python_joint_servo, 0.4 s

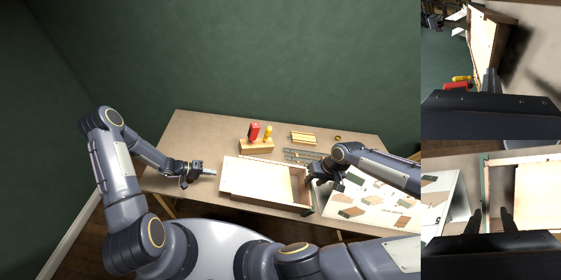R joints 61 32 50 109 -54 57 17, 398 -373 948, 0 0 -100, 2 100 0, 38. L joints 27 58 8 117 75 46 -87, 399 55 890, 20 -92 -33, -7 33 -94, 0. Torso joints 574. Base. Camera 48 12 1582, 62 11 -78, 17 -99 0
right.servo_j([1.073, 0.554, 0.868, 1.895, -0.941, 0.992, 0.301])
right.gripper.move(0.038)
left.servo_j([0.478, 1.014, 0.132, 2.043, 1.317, 0.798, -1.517])
left.gripper.move(0.000)
torso.move(0.574)
base.move(0.000, 0.000, 0.000)

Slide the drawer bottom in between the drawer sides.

right.servo_j([1.081, 0.648, 0.797, 1.898, -1.057, 0.916, 0.334])
left.servo_j([0.455, 1.050, 0.170, 2.043, 1.384, 0.751, -1.560])
torso.move(0.573)
